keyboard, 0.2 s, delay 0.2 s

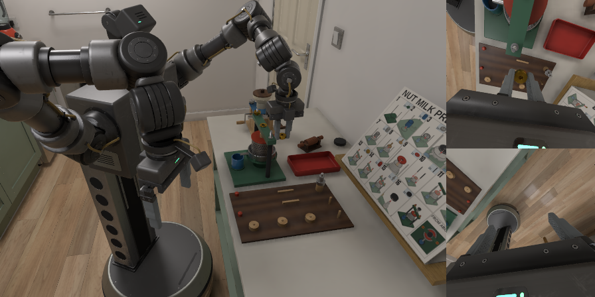R -110 424 439, 0 100 0, -37 0 -93, 110. L 188 535 859, 0 100 0, 98 0 19, 25. Base. Camera 768, -1 56 83, 100 2 0

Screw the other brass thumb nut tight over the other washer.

L> a8 r7 w10 q8 x25
